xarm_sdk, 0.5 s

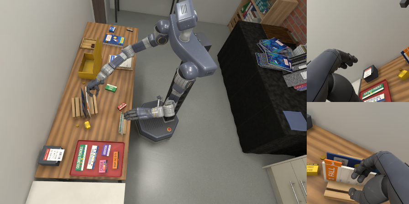R 649 -16 193, 8 34 -94, 96 -27 -2, 17, tips 16 31 124, 24 63 126, 6 63 125, -10 41 66, -21 39 60. L 439 299 329, 56 -14 -82, -80 20 -57, 96, tips 15 12 123, 21 -106 124, 4 -106 125, -13 -107 122, -28 -104 102. Base. Camera 614 757 1322, -29 -45 -85, -93 33 14
right.set_servo_cartesian([649.2, -16.5, 193.3, -178.9, -20.6, 73.8])
right.set_gripper_position(154)
right.move_thumb(15.6, 30.6, 124.2)
right.move_index(23.9, 62.9, 125.7)
right.move_middle(6.0, 63.2, 124.8)
right.move_ring(-9.7, 40.5, 65.8)
right.move_little(-21.3, 38.8, 59.5)
left.set_servo_cartesian([439.2, 299.1, 329.2, -145.1, 0.1, -104.0])
left.set_gripper_position(850)
left.move_thumb(15.0, 12.0, 123.1)
left.move_index(21.1, -105.7, 124.2)
left.move_middle(4.0, -106.2, 125.3)
left.move_ring(-12.5, -106.9, 121.5)
left.move_little(-28.1, -104.4, 102.2)
base.move(0.0, 0.0, 0.0)

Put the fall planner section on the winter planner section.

right.set_servo_cartesian([709.0, 40.6, 203.8, -183.3, -14.8, 85.8])
right.move_thumb(15.5, 30.9, 124.3)
right.move_index(23.9, 62.8, 125.7)
right.move_middle(6.0, 63.0, 124.8)
right.move_little(-20.5, 38.9, 59.3)
left.set_servo_cartesian([439.2, 299.9, 329.1, -145.0, 0.1, -104.1])
